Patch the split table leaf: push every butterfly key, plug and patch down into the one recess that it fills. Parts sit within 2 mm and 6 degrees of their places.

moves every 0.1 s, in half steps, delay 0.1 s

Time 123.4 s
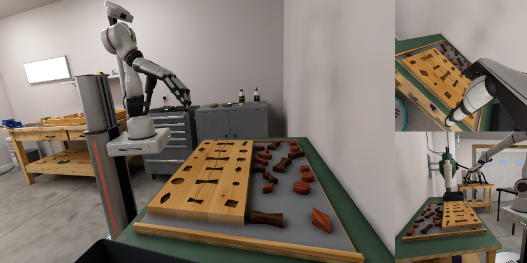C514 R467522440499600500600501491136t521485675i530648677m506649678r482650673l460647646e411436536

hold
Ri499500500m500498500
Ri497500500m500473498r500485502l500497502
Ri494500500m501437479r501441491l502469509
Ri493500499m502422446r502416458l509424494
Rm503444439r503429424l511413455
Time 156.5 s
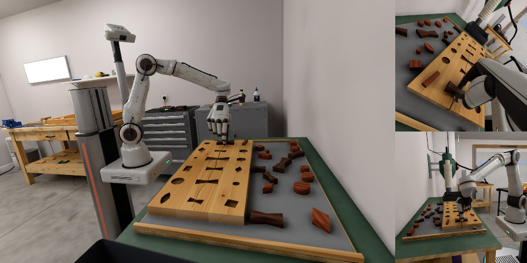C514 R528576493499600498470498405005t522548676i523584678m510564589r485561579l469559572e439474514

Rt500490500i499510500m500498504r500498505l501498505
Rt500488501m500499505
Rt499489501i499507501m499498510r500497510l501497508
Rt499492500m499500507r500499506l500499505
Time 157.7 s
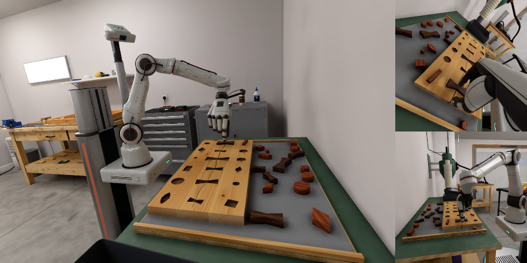C514 R530573499501600502470502405022t522536677i522596678m509561604r486557593l469556584e438473514

R500510504
R498506501503500501500
hold
hold
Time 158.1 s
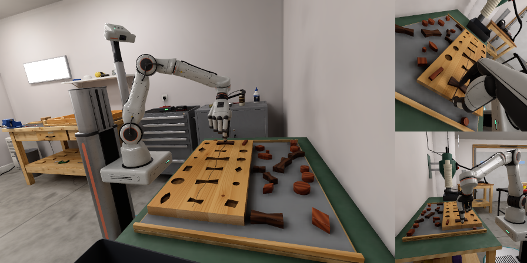C514 R531573500501600503470503405021t522537677i522597678m509562605r486557594l470555585e439474515

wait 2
R503494496502498499500t500497500i500503500
R513484490502494499500
R536478478500486500500
R558480468498478501500
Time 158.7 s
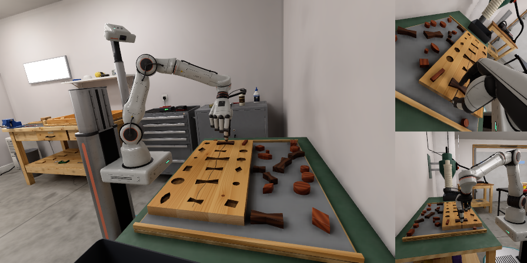C514 R532572500501600503472504404024t521535677i522599678m509562605r486557594l470555585e439474514

R574490461498470501500
R582496454497468499500
R587498451496466497500
R588498453495466496500
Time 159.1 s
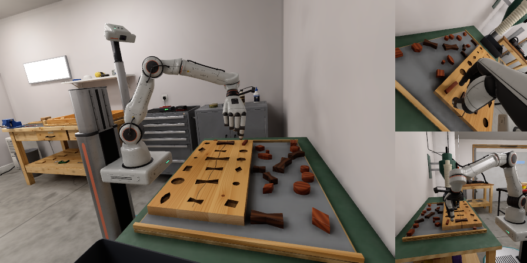C514 R550570491498600502495502400026t521534677i522599678m509562605r486557594l470555585e447477513

R587496454497466495500
R586496452497466495500
R586496452495466496500
R587496454497464495500
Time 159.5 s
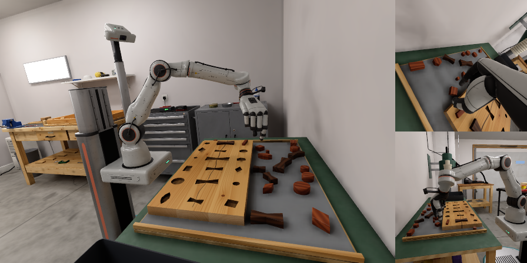C514 R570570481498600499521500402026t521534677i522599678m509562605r486557594l470555585e456483510

R587496454496464493500
R586498452496466493500
R587500454496466493500
R584502453496466493500
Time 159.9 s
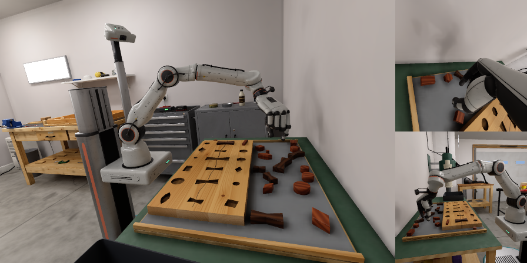C514 R589570471499600497546498411026t521534677i522599678m509562605r486557594l470555585e466490506

R570512461499472494500
R551522472499480494500
R528524484499490494500
R509518495
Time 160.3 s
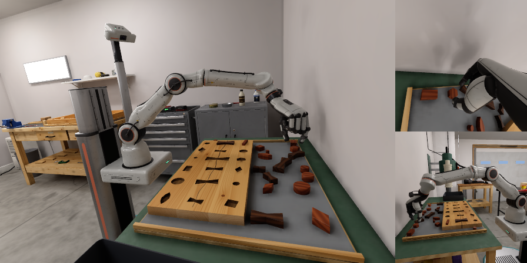C514 R603574463501600496561496421026t521534677i522599678m509562605r486557594l470555585e475500501

hold
hold
hold
hold
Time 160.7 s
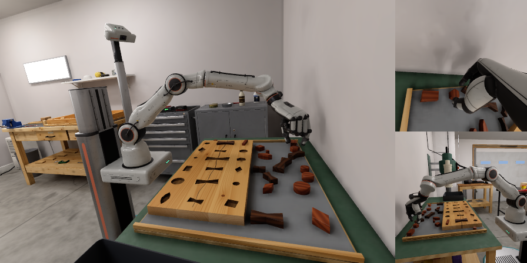C514 R603576463502600496561495421026t521534677i522599678m509562605r486557594l470555585e475500501

hold
R497514499499500498500i500499500
R497530499t500503500i500497500
R497532499t500504499i500496499
R499520498501500497500t500502500i500498500
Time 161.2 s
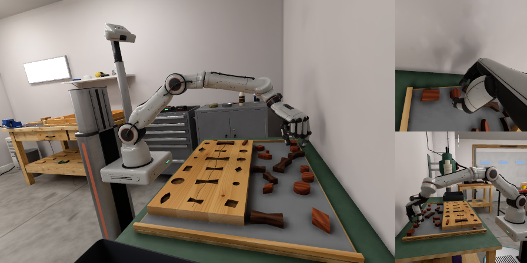C514 R603579463503600495562494421025t521534677i522599678m509562605r486557594l470555585e475501501

R497508499t500503499i500496499
Rt500507499i500493499m500500496r500501496l500501497
Rt500501500i500499500m500500501r501500500l501500500
Ri499500501r500500501l500500501
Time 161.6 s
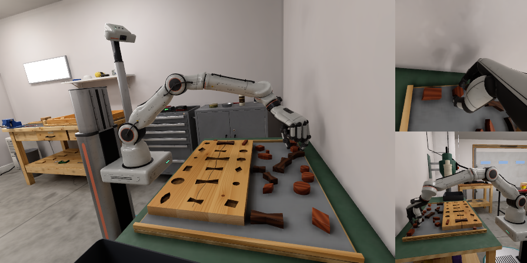C514 R603582463504600496561494421020t522538676i522595678m509562605r486557593l470555584e475501501

Rt500501500i500499500m499500502r500500502l500500501
Rt501507499i501492498m500500496r500501497l500501497
Rt501512498i502487497r500500496l501501496
Rm500500495r500500496l501501496
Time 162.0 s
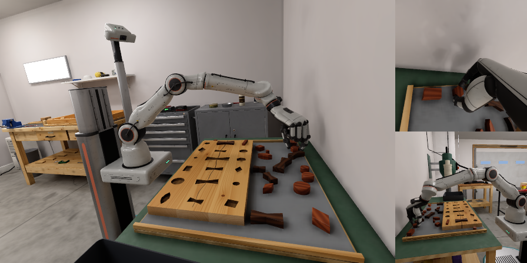C514 R603582463504600496561494421016t522540676i522593678m509562604r486558593l469556583e475501501

Ri501490498m500500495r500500496l501501496
Rt501511497r500500496
Rm500500496r500501496l501501497
Ri501490497m500500496r500501496l500501497
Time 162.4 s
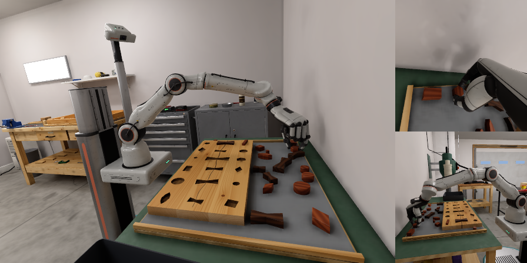C514 R603582463504600495561494421015t522541676i522592678m509562597r486558587l470557578e475501501

R499496498
R499482498i501489497m500500496r499501496l500501497
R495466498
R481446495500502500500m500501497r499501497l500501497
